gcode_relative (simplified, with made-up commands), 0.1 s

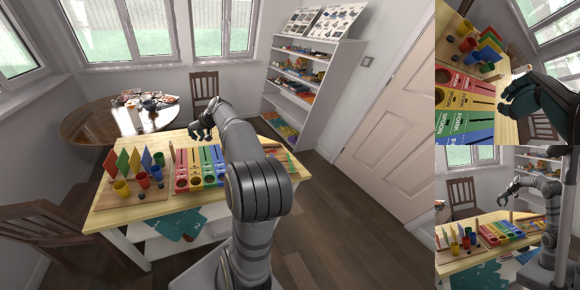R 501 -112 260, 18 -19 -97, 85 52 6, 10, tips 13 29 103, 18 50 104, 3 54 104. Base. Head -33 39. Camera 11 111 661, 65 -43 -63, -55 -83 0

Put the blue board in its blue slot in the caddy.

G91 G1 X16.0 Y14.0 Z-5.6 A-1.6 B-1.0 C2.6 S21.1
